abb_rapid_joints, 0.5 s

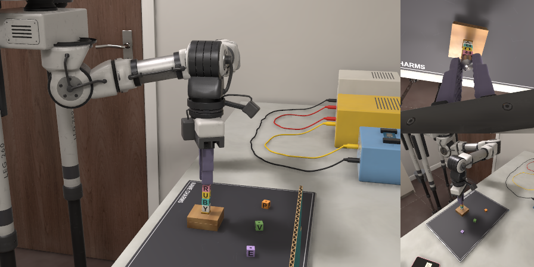R joints -27 98 79 108 79 98 70, 653 -221 111, 0 0 -100, 46 -89 0, 15. Torso joints 562. Camera 926 -1118 482, -29 91 -29, 95 30 0
MoveAbsJ [-26.6,98.0,79.1,107.8,79.0,97.6,70.2], vmax, fine, tool0;
g_MoveTo 15.1;
Set_torso [561.8];

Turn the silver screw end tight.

MoveAbsJ [-26.7,98.1,79.1,107.9,79.1,97.4,133.2], vmax, fine, tool0;
g_MoveTo 0.0;
Set_torso [561.0];
